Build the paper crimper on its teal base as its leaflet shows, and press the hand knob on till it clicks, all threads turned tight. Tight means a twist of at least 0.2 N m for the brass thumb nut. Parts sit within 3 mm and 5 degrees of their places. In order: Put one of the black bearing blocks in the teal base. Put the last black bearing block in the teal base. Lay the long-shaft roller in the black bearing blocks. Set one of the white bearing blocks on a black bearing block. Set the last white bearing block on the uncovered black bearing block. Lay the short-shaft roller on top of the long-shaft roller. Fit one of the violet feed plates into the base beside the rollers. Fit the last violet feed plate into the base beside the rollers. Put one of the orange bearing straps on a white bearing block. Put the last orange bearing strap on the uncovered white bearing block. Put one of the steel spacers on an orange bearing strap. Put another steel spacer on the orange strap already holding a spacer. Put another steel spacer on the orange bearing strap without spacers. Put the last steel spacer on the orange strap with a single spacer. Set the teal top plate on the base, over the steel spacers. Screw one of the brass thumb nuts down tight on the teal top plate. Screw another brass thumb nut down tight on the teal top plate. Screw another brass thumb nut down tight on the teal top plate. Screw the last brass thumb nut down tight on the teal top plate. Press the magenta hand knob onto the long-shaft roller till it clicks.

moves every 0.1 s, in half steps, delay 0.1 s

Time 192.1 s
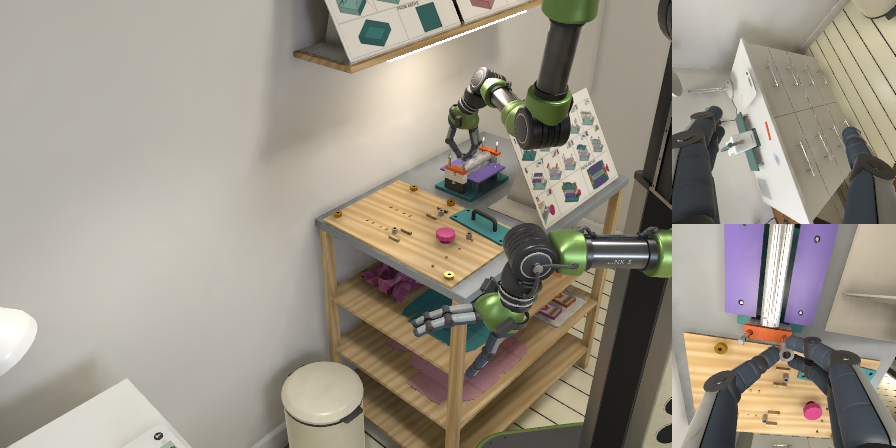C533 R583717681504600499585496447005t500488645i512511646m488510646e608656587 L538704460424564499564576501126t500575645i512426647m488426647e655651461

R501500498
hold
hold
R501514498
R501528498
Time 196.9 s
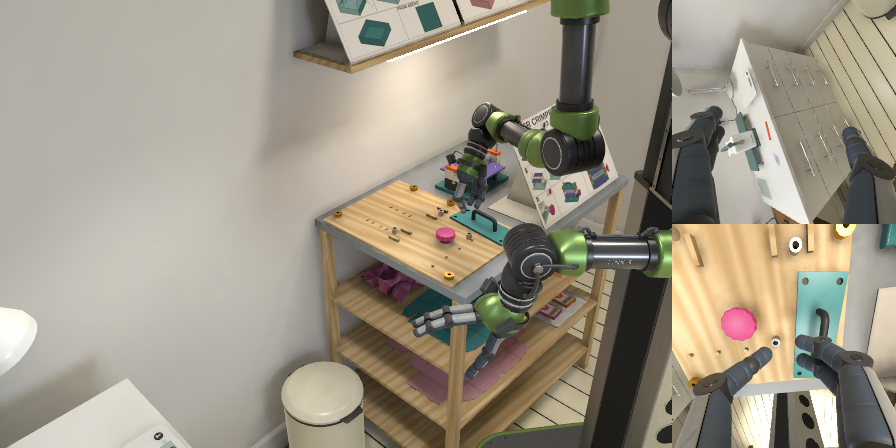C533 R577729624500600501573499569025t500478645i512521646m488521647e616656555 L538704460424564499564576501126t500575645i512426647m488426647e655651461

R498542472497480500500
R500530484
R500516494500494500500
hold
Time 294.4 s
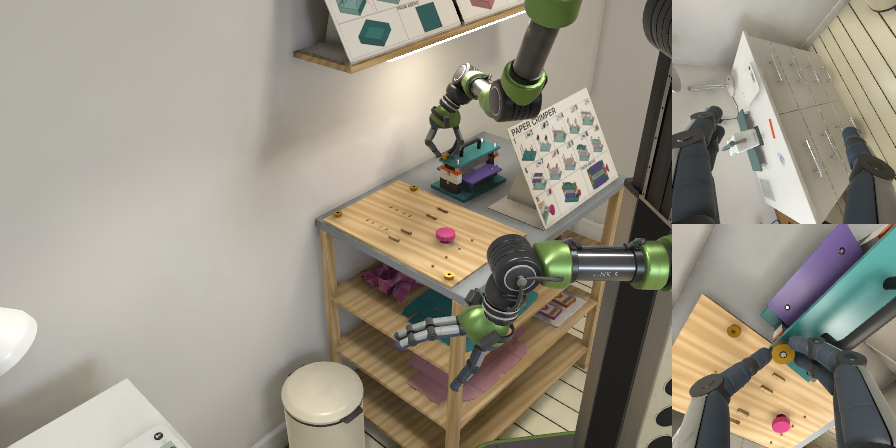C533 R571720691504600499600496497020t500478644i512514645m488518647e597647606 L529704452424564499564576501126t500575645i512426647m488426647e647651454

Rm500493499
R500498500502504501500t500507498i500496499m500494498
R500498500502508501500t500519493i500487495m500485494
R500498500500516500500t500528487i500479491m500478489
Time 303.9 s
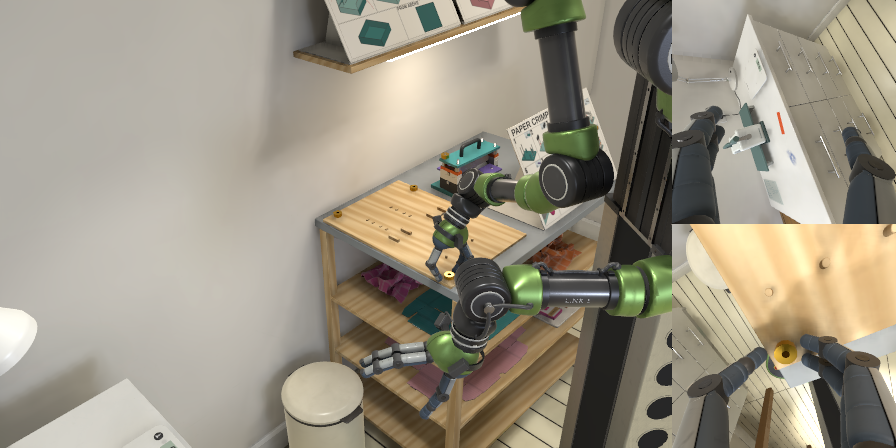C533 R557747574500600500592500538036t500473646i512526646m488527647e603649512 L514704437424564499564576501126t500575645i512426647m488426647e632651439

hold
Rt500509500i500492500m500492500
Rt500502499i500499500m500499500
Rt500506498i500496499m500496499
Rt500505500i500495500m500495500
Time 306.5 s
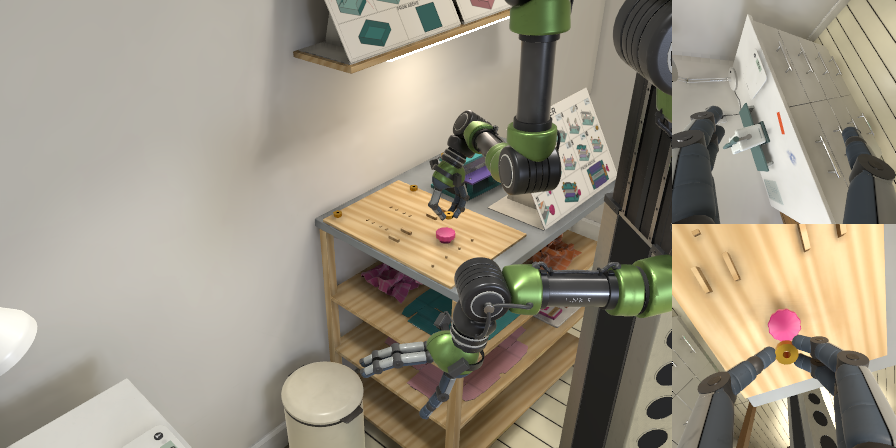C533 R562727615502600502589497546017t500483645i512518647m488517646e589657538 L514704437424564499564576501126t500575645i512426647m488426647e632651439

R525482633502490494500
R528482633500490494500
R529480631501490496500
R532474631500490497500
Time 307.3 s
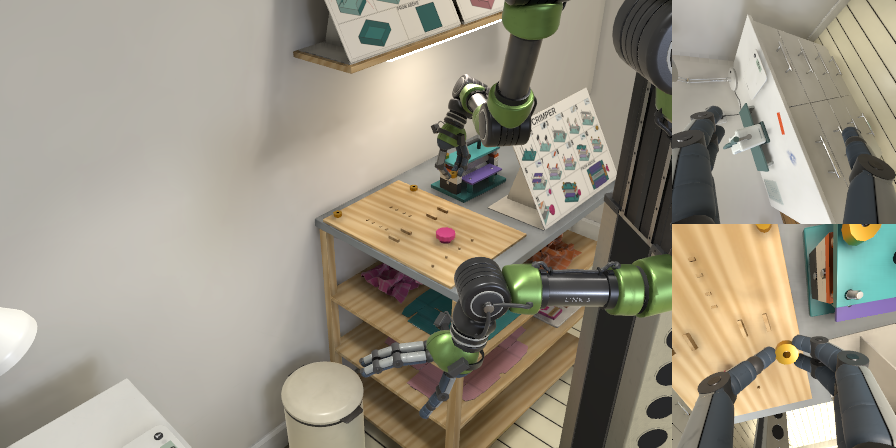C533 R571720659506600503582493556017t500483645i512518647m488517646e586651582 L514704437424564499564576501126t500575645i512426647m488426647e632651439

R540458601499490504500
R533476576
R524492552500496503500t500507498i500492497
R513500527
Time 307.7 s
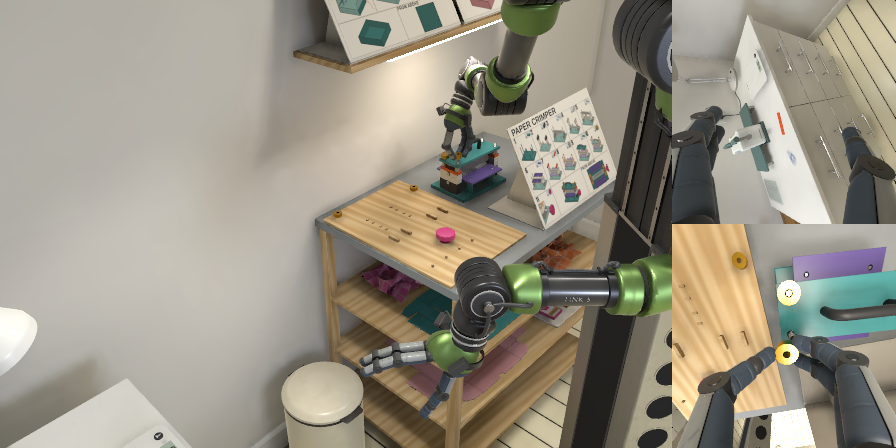C533 R578714678504600502579496561017t500483645i512518647m488517646e588641602 L514704437424564499564576501126t500575645i512426647m488426647e632651439

R506500511502498501500
R502498501
hold
hold
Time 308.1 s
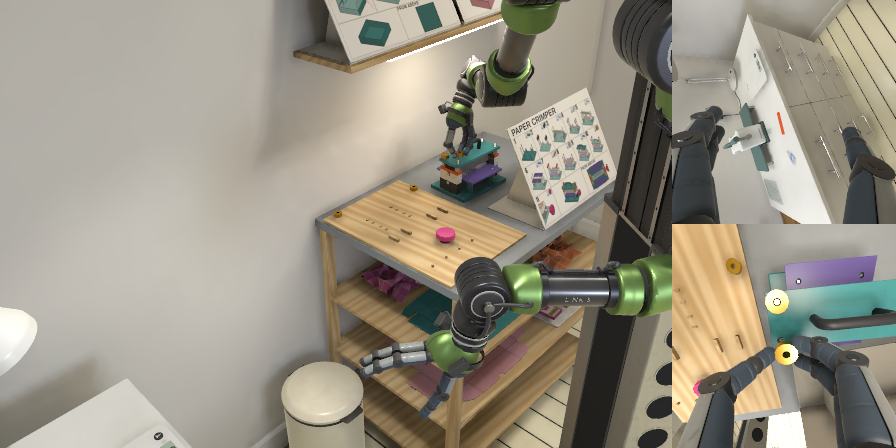C533 R579714681503600502578496562017t500483645i512517646m488517646e589637606 L514704437424564499564576501126t500575645i512426647m488426647e632651439

hold
hold
R500498497
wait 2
R498498496
R495502493497500500500
R494504495
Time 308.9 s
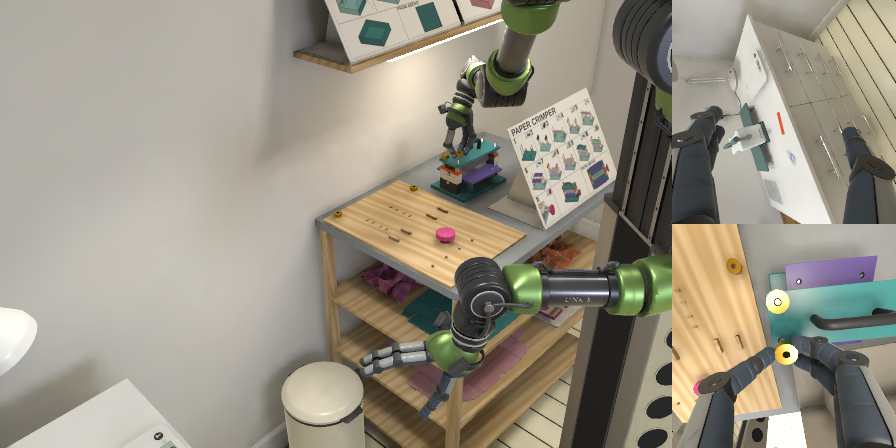C533 R579714681503600502578496562017t500483645i512517646m488517646e589638606 L514704437424564499564576501126t500575645i512426647m488426647e632651439

R495508496
R497510497
R500510497
R500510497
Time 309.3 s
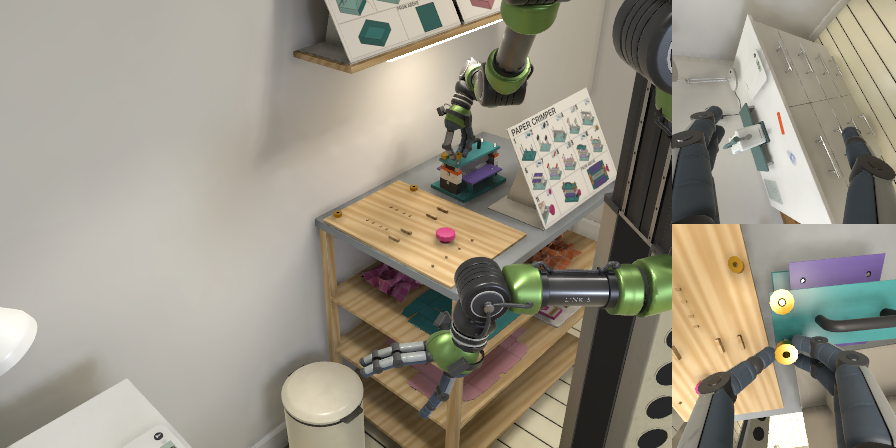C533 R578716680503600501578497562017t500483645i512517646m488517646e589637607 L514704437424564499564576501126t500575645i512426647m488426647e632651439

R501510498
R501510498
R501510498
R500508497
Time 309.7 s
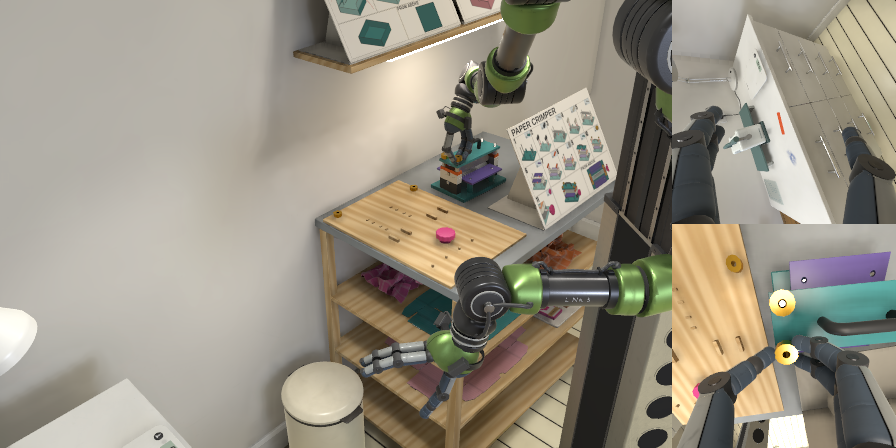C533 R578718680503600501578497562017t500483645i512517646m488517646e589636608 L514704437424564499564576501126t500575645i512426647m488426647e632651439

hold
hold
hold
hold
R500500497501514498500
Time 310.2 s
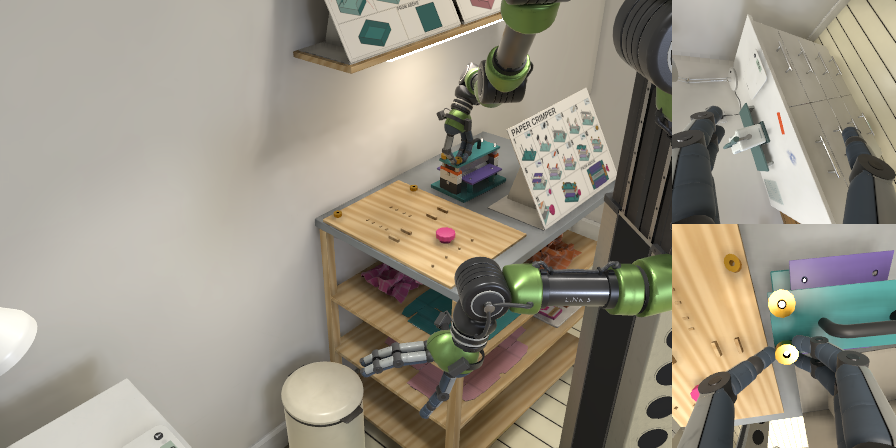C533 R578719680503600501578497562017t500483645i512517646m488517646e589636608 L514704437424564499564576501126t500575645i512426647m488426647e632651439

R500500497503534500500t500511496i500489496m500491497
R501500498504568498500t500514494i500487495m500489496
R501500498503598500500m500488496
R501498498501618498500
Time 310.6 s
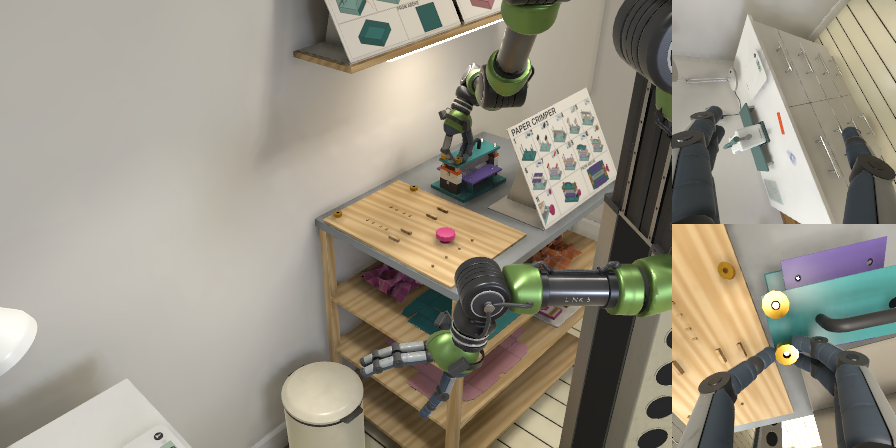C533 R578719680504600502585496553016t500484645i512517646m488518646e589639605 L514704437424564499564576501126t500575645i512426647m488426647e632651439

R501498498500626500500
R501498498502630501500
R503498497502630501500
R503498497502632501500
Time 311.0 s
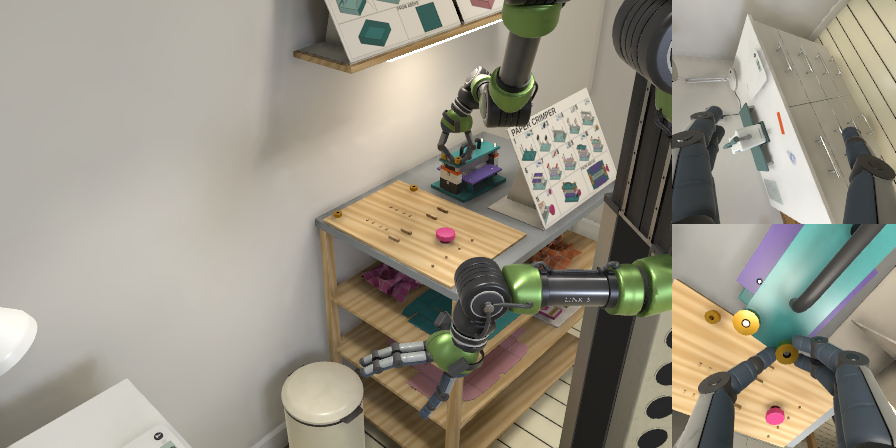C533 R578719681505600499598495481016t500484644i512517646m488517646e589646593 L514704437424564499564576501126t500575645i512426647m488426647e632651439

R503500497502632501500
R503500497503630500500
R503498497503622500500
R503498497503588500500m500491497
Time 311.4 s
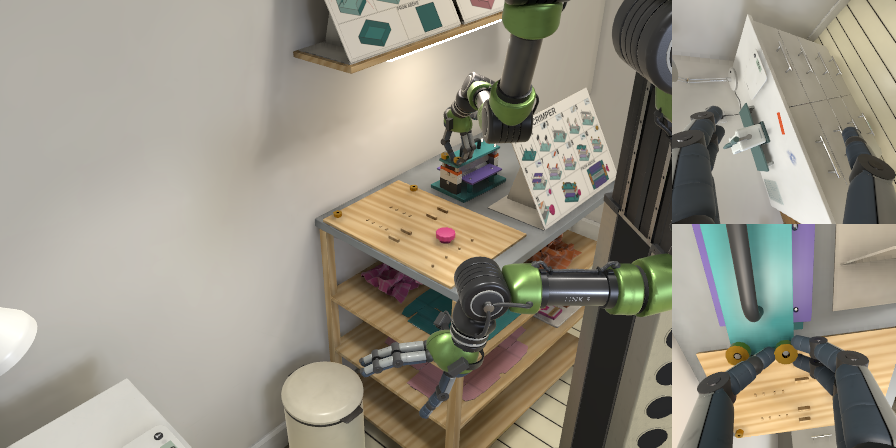C533 R579719681503600495558495419016t500483645i512516646m488516646e587651583 L514704437424564499564576501126t500575645i512426647m488426647e632651439

R500498497
R500498497501520498500
hold
hold
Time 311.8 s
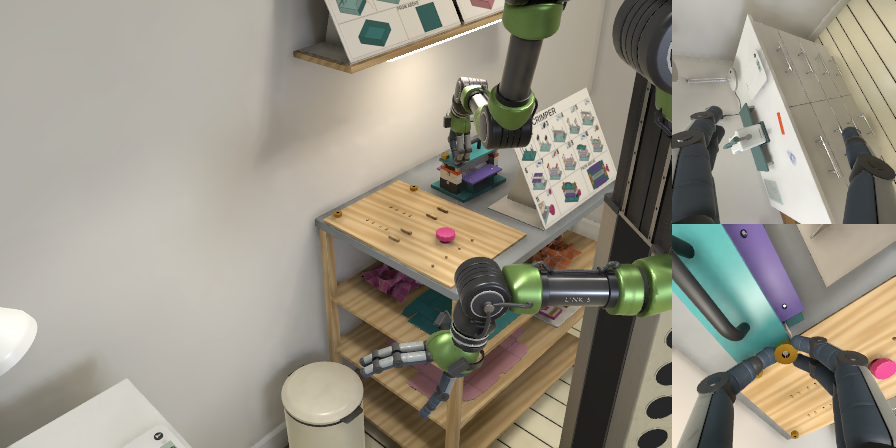C533 R579719681500600496524496403016t500483645i512516646m488516646e586652580 L514704437424564499564576501126t500575645i512426647m488426647e632651439

hold
hold
R501498496500484500500t500508497i500494498m500495498
R501496496500464500500t500499500i500499500m500499500
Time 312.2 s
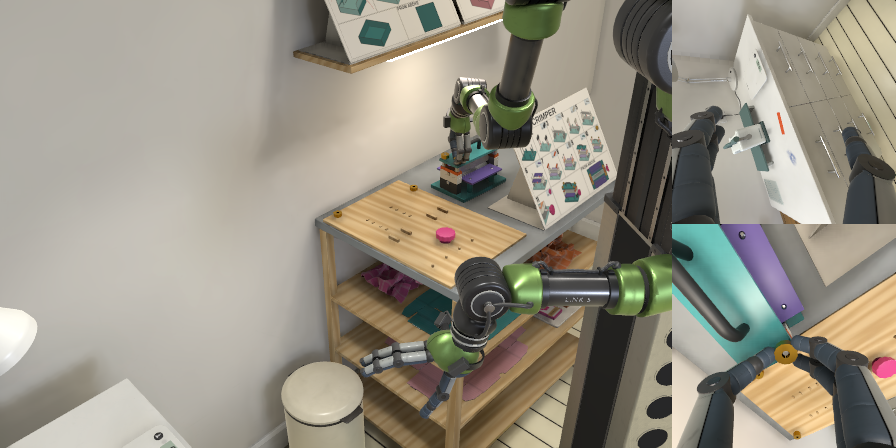C533 R579719681501600496523496403016t500483645i512516646m488516646e586652580 L514704437424564499564576501126t500575645i512426647m488426647e632651439

R500498494498428499500t500499500i500501500m500502500
R500498494498396499500t500498500i500503500m500503500
R500498497500374500500t500499500
R498496499500364503500
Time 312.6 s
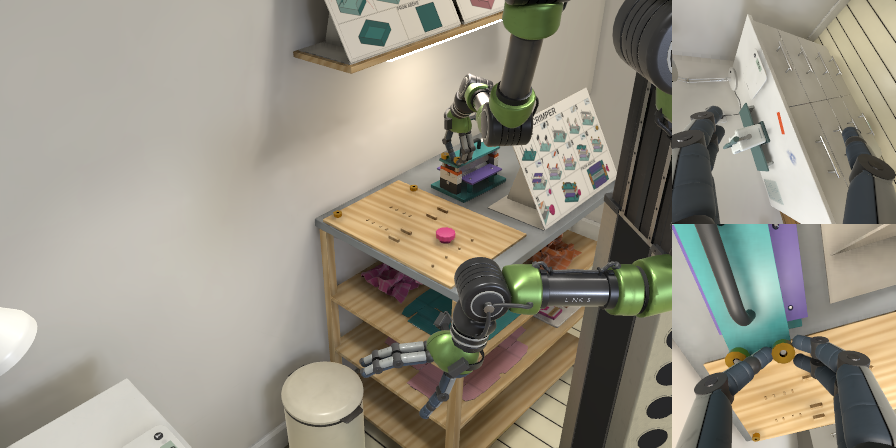C533 R579719680504600496561494421021t500480645i512518646m488518646e587651582 L514704437424564499564576501126t500575645i512426647m488426647e632651439

R498496499500360503500m500501500
R498496499500360503500m500501500
R500496497500360503500m500502500
R501496496500360503500t500499500i500501500
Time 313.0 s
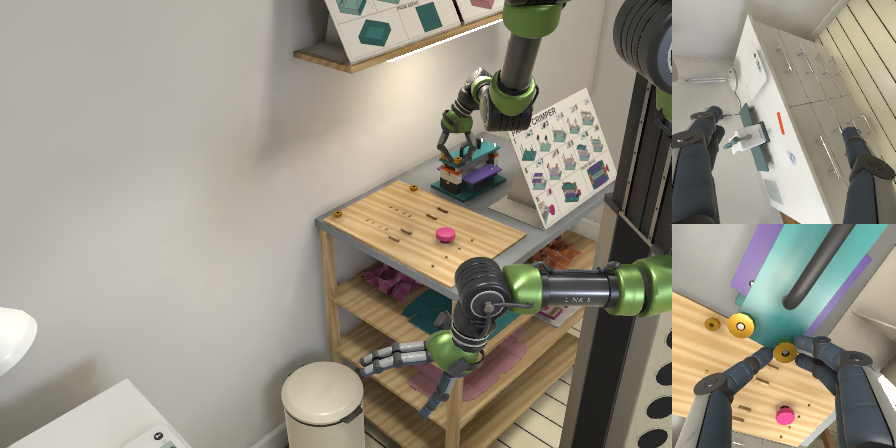C533 R578720680506600500599494489023t500479645i512520646m488519646e589647592 L514704437424564499564576501126t500575645i512426647m488426647e632651439

R503496497499360502500
R501496496499362502500
R501496496497364500500t500499500i500501500
R501496496497368500500
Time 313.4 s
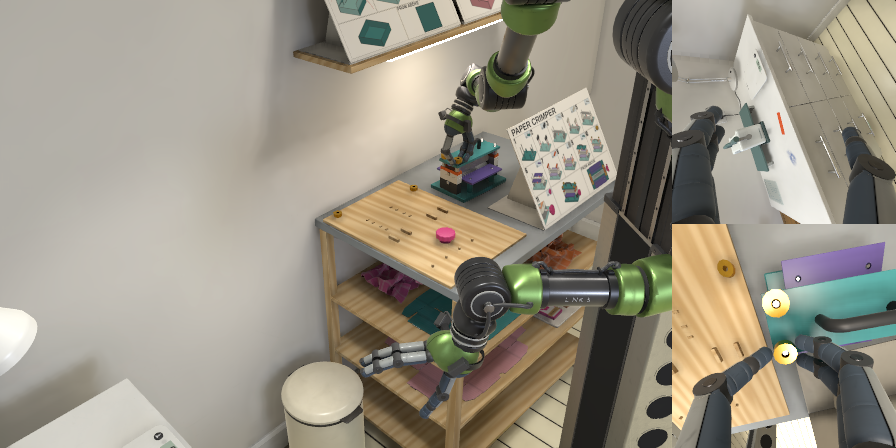C533 R579720680504600504577495564025t500479645i512520646m488521646e589638605 L514704437424564499564576501126t500575645i512426647m488426647e632651439

R501496496497374500500
R503496497497378500500
R503496497498382499500
R503496497498382499500
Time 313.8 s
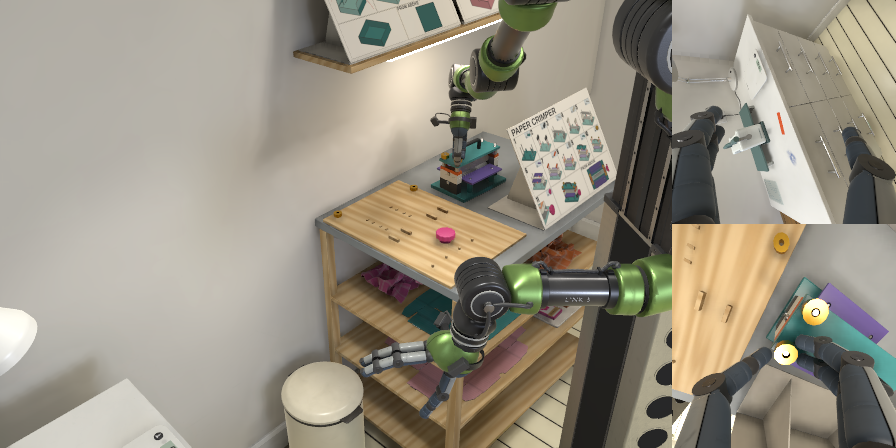C533 R579720680501600505523495597026t500478645i512521646m488521646e585631614 L514704437424564499564576501126t500575645i512426647m488426647e632651439

R501496496498382499500
R503496497498380499500
R503498497500374500500
R501498498501370498500
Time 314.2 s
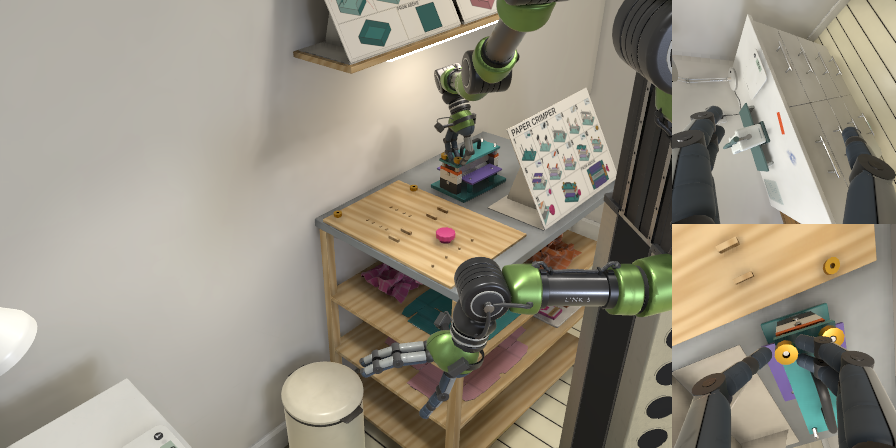C533 R579719680498600504456496590026t500478645i512521646m488521646e581631613 L514704437424564499564576501126t500575645i512426647m488426647e632651439

R503498497501366498500
R501498498500364497500
R503498500500362497500
R503498500501360498500
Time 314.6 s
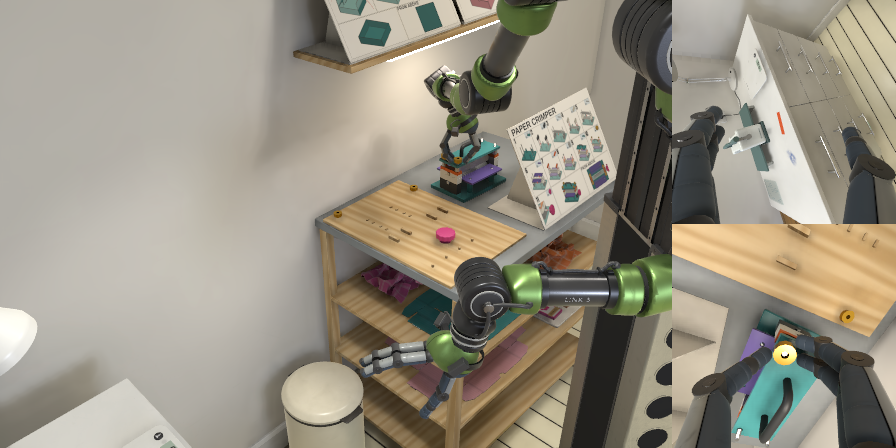C533 R579719680495600501403495525026t500478645i512521646m488521646e579639603 L514704437424565499565576501126t500575645i512426647m488426647e632651439

R501498498501360498500
R501498498501360498500
R500498500503362500500
R500498500502362501500
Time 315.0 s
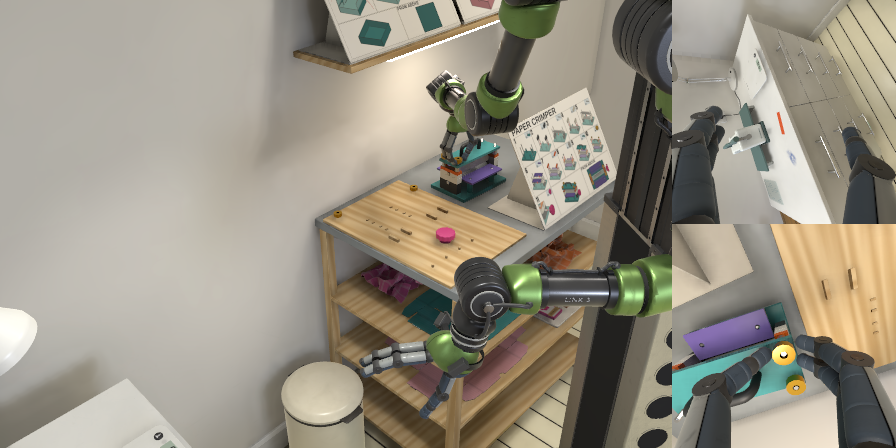C533 R579719680496600497416495447026t500478645i512521646m488521646e580647590 L514704437424565499564576501126t500575645i512426647m488426647e632651439

R500498500502364501500
R500498500504370501500
R502498501504406501500
R502496501504448501500
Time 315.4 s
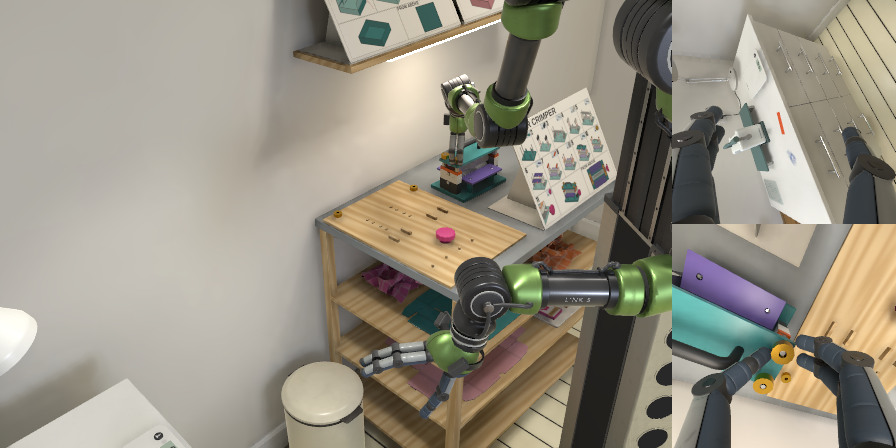C533 R579719680499600494477494403026t500478645i512521646m488521646e583651582 L514704437424564499564576501126t500575645i512426647m488426647e632651439

hold
hold
hold
hold
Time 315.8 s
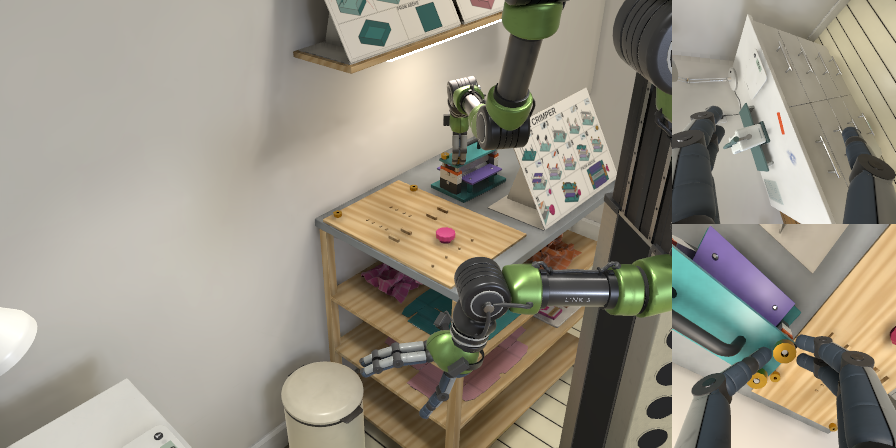C533 R579719681500600496491496400026t500478645i512521646m488521646e585652580 L514704437424564499564576501126t500575645i512426647m488426647e632651439

R503498497500514500500t500504500i500496500m500496500
R504498498500534500500
R504500498500570500500t500504500i500496500m500496500
R503500497500602500500t500501500i500499500m500499500
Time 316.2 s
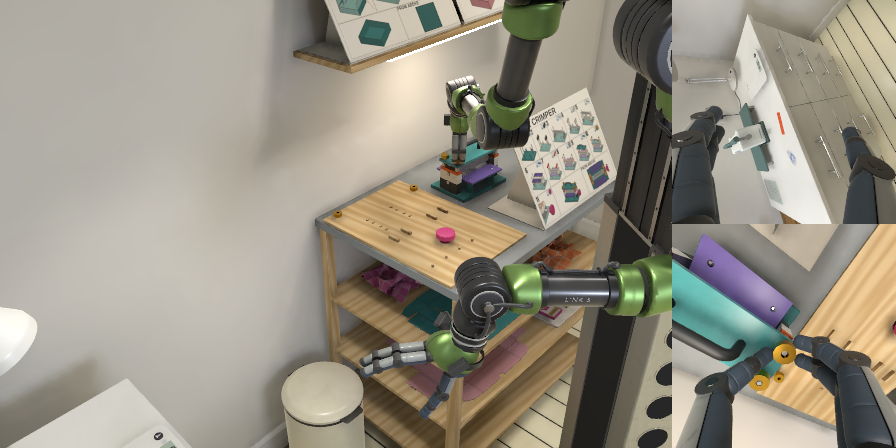C533 R579719681499600496480496402020t500481645i512518646m488518646e584652580 L514704437424564499564576501126t500575645i512426647m488426647e632651439

R503498497500624500500t500505498i500496499m500497499
R503498497501634498500t500511496i500493498m500493498
R503498497501636498500t500516493i500490496m500489496
R503496497500638497500t500514494
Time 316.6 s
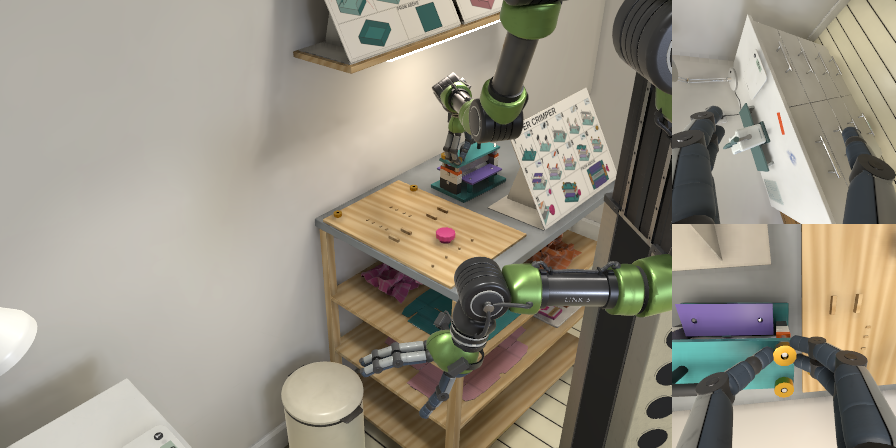C533 R579720680496600497422495438016t500482645i512514645m488517646e582650586 L514704437424564499564576501126t500575645i512426647m488426647e632651439

R503496497500636497500t500514495i500492497m500488496
R503494497500636497500
R501494496500636497500
R501494496498636499500
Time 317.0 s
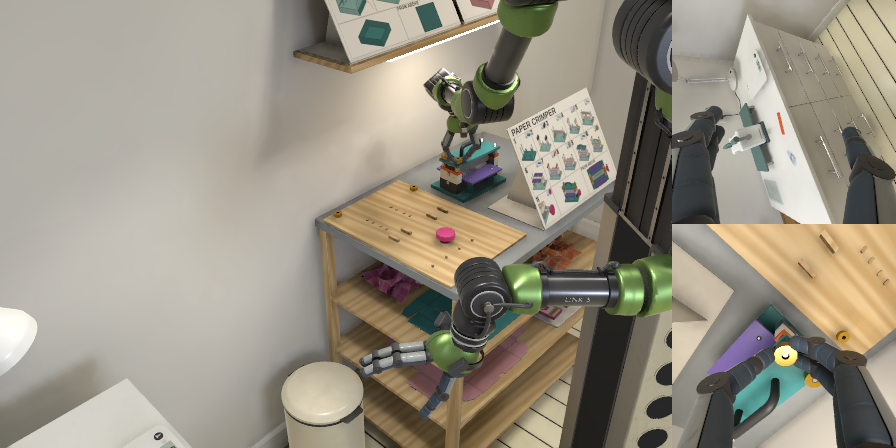C533 R579720680495600501401495512015t500483644i512514645m488517646e579643597 L514704437424564499564576501126t500575645i512426647m488426647e632651439

R500494497498632499500
R500494497498626499500
R503494497498616499500
R501494496499608502500
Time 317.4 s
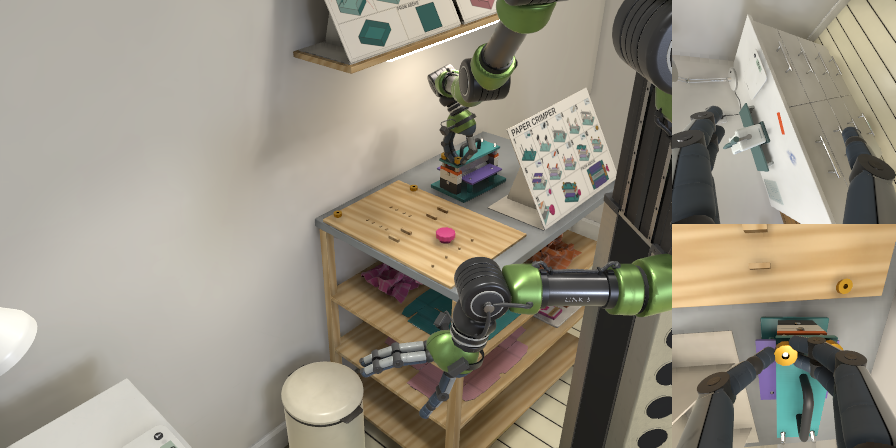C533 R579720680498600504436496577015t500483644i512514645m488517646e579634609 L514704437424564499564576501126t500575645i512426647m488426647e632651439

R503494497499600502500
R500494497499596502500
R501494498500594500500t500512495i500491497m500487495
R501496498502596501500
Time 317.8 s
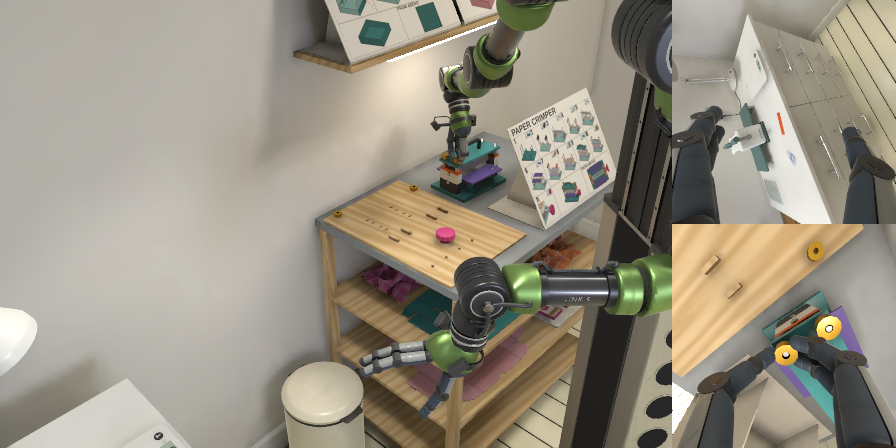C533 R579720680500600504482496598015t500484644i512515645m488517646e582629615 L514704437424564499564576501126t500575645i512426647m488426647e632651439

R501496498502600501500
R501496498502606501500
R501496498502614501500
R501496498502624501500
